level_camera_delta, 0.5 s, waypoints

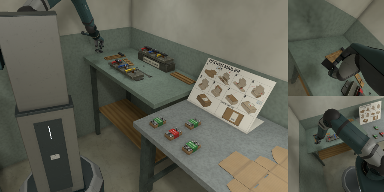R -333 580 1729, -7 99 7, 47 -3 88, 9, tips 15 29 124, 16 61 125, 6 45 63. Base. Camera 1536, 2 50 87, 100 -4 0

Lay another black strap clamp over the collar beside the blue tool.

R501497497501500500491t503516496i503484495m500500500 B417500506
